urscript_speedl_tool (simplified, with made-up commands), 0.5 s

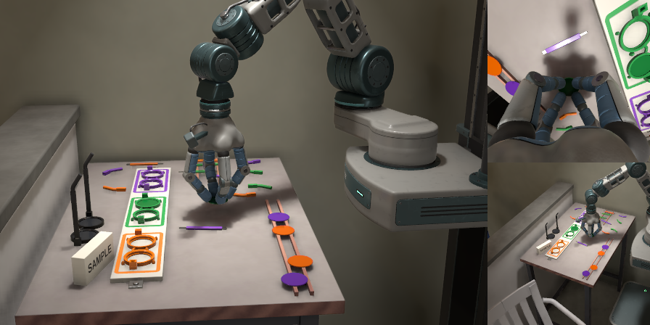R -54 447 1190, 1 100 0, -33 0 94, 23, tips 0 -21 157, 21 0 157, 0 21 157, -21 0 156. Base. Camera 494, 0 31 95, 100 0 0

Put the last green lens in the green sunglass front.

speedl(in_tool([0.224, 0.028, -0.007, 0.00, 0.01, -0.48]), a=5)
rq_move(242)
set_thumb([0.000, 0.000, 0.000])
set_index([0.000, 0.000, 0.000])
set_middle([0.000, 0.000, 0.000])
set_ring([0.000, 0.000, 0.000])
set_base([0.000, 0.000, 0.000])
